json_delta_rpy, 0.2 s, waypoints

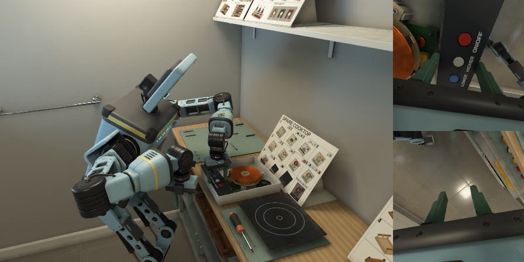R 352 -310 151, -1 1 -100, 100 5 -1, 44. L 417 -1 69, -1 1 -100, -85 -53 1, 69. Base. Camera 660 -1142 855, -26 87 -42, 96 26 -4

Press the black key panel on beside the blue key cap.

{"right": {"position": {"x": 0.4, "y": 0.2, "z": 0.5}, "rotation": {"roll": 0.0, "pitch": -0.1, "yaw": 0.0}}, "left": {"position": {"x": 0.2, "y": 0.0, "z": 0.7}, "rotation": {"roll": 0.2, "pitch": 0.0, "yaw": -0.1}, "grip": 0.53}, "base": {"forward": 0.0, "left": -0.1, "turn_left": 0.0}}
